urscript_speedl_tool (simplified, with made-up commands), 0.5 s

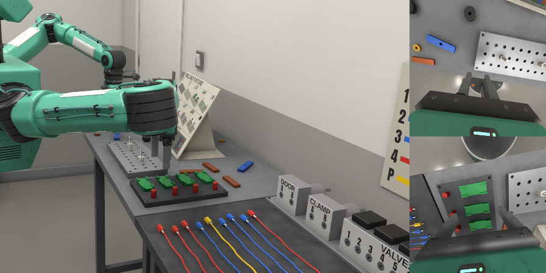R -109 449 1233, 0 100 0, -41 0 91, 98. L -323 416 1598, 0 100 0, 41 0 -91, 30. Base. Camera 549, 2 29 96, 100 -6 0

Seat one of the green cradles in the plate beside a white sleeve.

right: speedl(in_tool([-0.033, -0.011, 0.076, 0.00, 0.00, 0.00]), a=5)
right: rq_move(28)
left: speedl(in_tool([0.000, 0.000, 0.000, 0.00, 0.00, 0.00]), a=5)
left: rq_move(186)
set_base([0.000, 0.000, 0.000])
